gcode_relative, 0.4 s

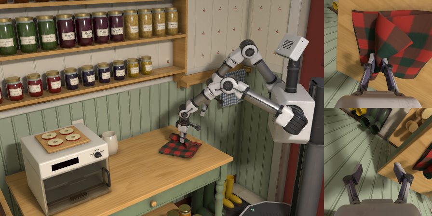R 545 -221 148, 21 -21 -96, 20 97 -16, 81. L 661 28 55, 5 -25 -97, 29 93 -23, 15. Camera 482 1867 971, 15 -92 -36, -99 -16 -1

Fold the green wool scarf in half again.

T2 G91 G1 X-3.6 Y-10.0 Z4.2 A-2.5 B1.4 C0.2 S29.7
